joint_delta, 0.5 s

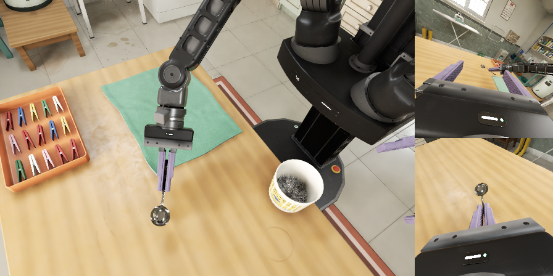R joints -12 59 -7 72 53 27 80, 732 55 71, 45 60 -66, 85 -51 11, 7. L joints 20 -23 -35 145 75 57 54, 411 331 283, 91 -38 -19, -33 -91 24, 110. Torso joints 524. Camera 799 304 659, -33 -45 -83, -86 51 6

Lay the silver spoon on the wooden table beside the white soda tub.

R483489506527500500507493
